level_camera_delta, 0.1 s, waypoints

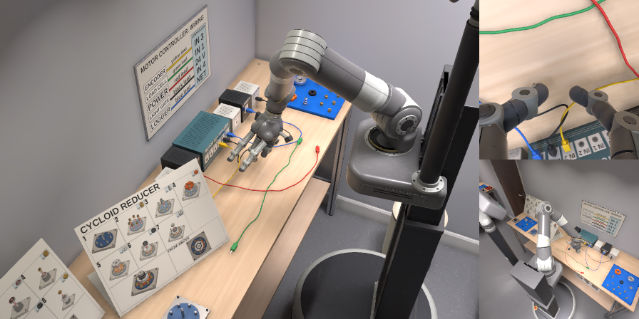R 60 1264 1405, -22 97 -4, -70 -19 -68, 24, tips 0 -25 176, 30 125 157, 0 23 178, -30 125 157. Camera 1346, -1 68 74, 100 1 0

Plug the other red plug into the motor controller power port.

R550500520501513494501t500499500i500500500m500500500r500499500
